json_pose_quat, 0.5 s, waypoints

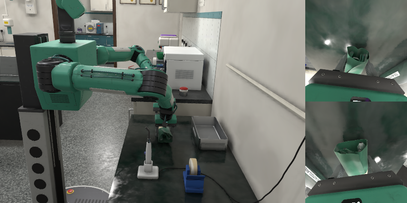R 528 58 805, -3 28 -96, -100 -10 0, 67. L 518 210 803, 3 -40 -91, 100 9 -1, 53. Base. Camera 495 -1203 1421, -3 95 -32, 100 4 3
{"right": {"position": [0.528, 0.058, 0.805], "rotation": [0.094, -0.733, 0.665, 0.105], "gripper": 0.067}, "left": {"position": [0.518, 0.210, 0.803], "rotation": [0.151, 0.659, 0.723, -0.142], "gripper": 0.053}, "base": [0.000, 0.000, 0.000]}

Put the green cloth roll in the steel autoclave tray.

{"right": {"position": [0.558, 0.059, 0.835], "rotation": [0.100, -0.732, 0.665, 0.112], "gripper": 0.062}, "left": {"position": [0.558, 0.211, 0.833], "gripper": 0.047}}
